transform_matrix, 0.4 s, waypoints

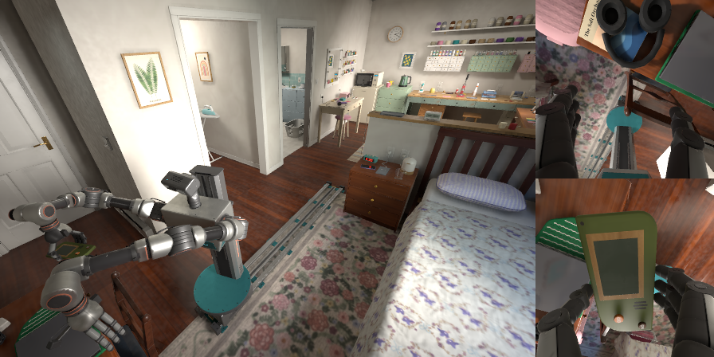R 464 -426 416, -2 -1 -100, -99 -14 2, 87, tips 0 -55 145, 23 50 147, 0 50 147, -23 50 147. L 679 48 409, 0 0 -100, 0 -100 0, 126, tips 0 76 145, 23 -74 147, 0 -74 147, -23 -74 147. Base. Camera 821 737 1195, -80 -30 -52, -32 94 -5
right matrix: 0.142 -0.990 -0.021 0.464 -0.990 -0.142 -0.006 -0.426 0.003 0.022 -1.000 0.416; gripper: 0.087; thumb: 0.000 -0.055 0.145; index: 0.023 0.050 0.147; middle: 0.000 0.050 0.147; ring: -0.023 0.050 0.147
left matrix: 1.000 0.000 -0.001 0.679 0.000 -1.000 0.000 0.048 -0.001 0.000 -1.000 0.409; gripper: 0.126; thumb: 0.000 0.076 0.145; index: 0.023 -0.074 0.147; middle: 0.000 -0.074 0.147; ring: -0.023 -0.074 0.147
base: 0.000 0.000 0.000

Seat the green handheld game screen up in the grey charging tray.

right matrix: 0.235 -0.972 -0.029 0.459 -0.972 -0.235 0.000 -0.417 -0.007 0.028 -1.000 0.519; gripper: 0.073; thumb: 0.000 -0.044 0.146; index: 0.023 0.044 0.147; middle: 0.000 0.044 0.147; ring: -0.023 0.044 0.147
left matrix: 1.000 0.000 0.000 0.679 0.000 -1.000 0.000 0.048 0.000 0.000 -1.000 0.502
